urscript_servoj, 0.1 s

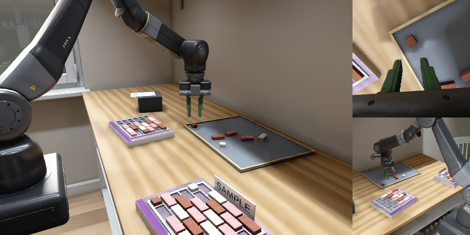R joints -16 49 70 0 61 -50, 638 98 71, -1 0 -100, 91 -42 -1, 28. Torso joints 394. Base. Camera 191 -702 370, 40 86 -32, 90 -43 -2
servoj([-0.2773, 0.8540, 1.2227, 0.0043, 1.0691, -0.8652])
rq_move(189)
set_torso([0.394])
set_base([0.000, 0.000, 0.0000])

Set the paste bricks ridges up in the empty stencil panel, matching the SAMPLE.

servoj([-0.2020, 0.9151, 1.1005, -0.0042, 1.1272, -0.7970])
